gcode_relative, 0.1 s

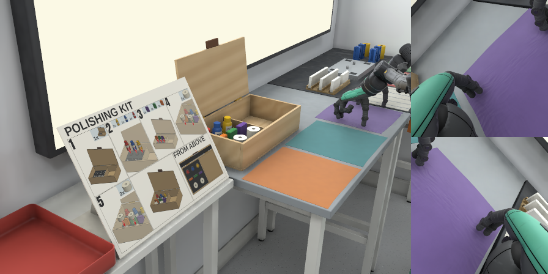R 511 -99 820, 0 0 -100, 98 22 0, 76, tips 15 1 124, 24 93 125, 6 93 126, -10 40 66, -21 39 60. L 517 103 820, 0 0 -100, -97 23 0, 78, tips 15 0 124, 23 -93 126, 7 -94 125, -10 -40 66, -21 -39 60. Base. Camera 86 1621 1439, 52 -75 -42, -82 -57 0

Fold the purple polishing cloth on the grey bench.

T1 G91 G1 X0.7 Y-0.1 Z-1.0 A-0.1 B0.2 C0.0 S80.0
T2 G91 G1 X1.6 Y-0.2 Z-1.1 A0.0 B0.1 C0.0 S79.7
